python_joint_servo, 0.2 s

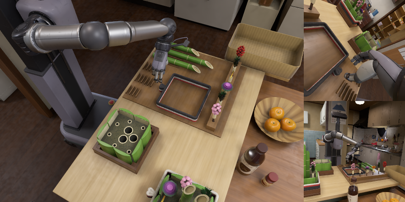R joints 107 3 58 71 100 101 -29, 521 -29 108, -1 -1 -100, -4 -100 1, 36, tips 12 15 104, 20 63 105, 5 64 105, -8 34 55. Torso joints 738. Base. Camera 720 -624 851, -22 52 -83, 94 33 -4
arm.servo_j([1.873, 0.054, 1.009, 1.242, 1.752, 1.767, -0.504])
arm.gripper.move(0.036)
arm.move_thumb(0.012, 0.015, 0.104)
arm.move_index(0.020, 0.063, 0.105)
arm.move_middle(0.005, 0.064, 0.105)
arm.move_ring(-0.008, 0.034, 0.055)
torso.move(0.738)
base.move(0.000, 0.000, 0.000)

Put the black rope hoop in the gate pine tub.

arm.servo_j([1.780, 0.012, 0.981, 1.147, 1.761, 1.742, -0.423])
arm.move_ring(-0.008, 0.033, 0.055)
